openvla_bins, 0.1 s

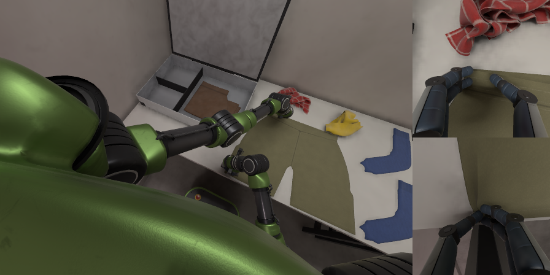R 117 166 783, 0 43 90, 90 39 -19, 0, tips 0 -5 145, 12 7 147, -12 5 145. L 417 -143 926, 11 -5 99, 89 44 -8, 29, tips 0 24 146, 12 -23 146, -12 -23 146. Base. Head 26 64. Camera 797, 0 -43 -90

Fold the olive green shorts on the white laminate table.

128 128 128 128 128 128 0 128 128 128 128 128 128 128 128 128 128 128 128 128 128 128 60 128 128 128 128 128 128 128 128 128 128 128 128 128 128
